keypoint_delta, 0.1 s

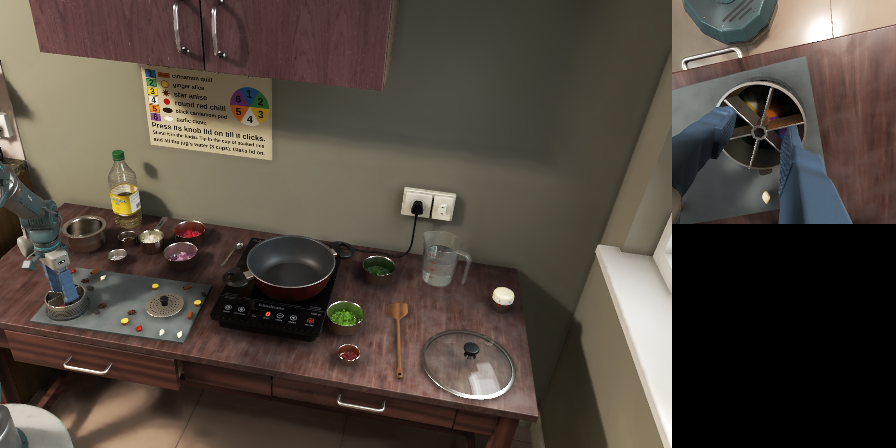R -724 1081 1275, 1 100 0, -79 1 61, 54. Base. Camera 1142, 3 54 84, 100 -5 0

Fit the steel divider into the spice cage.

R500503500492501506509501492
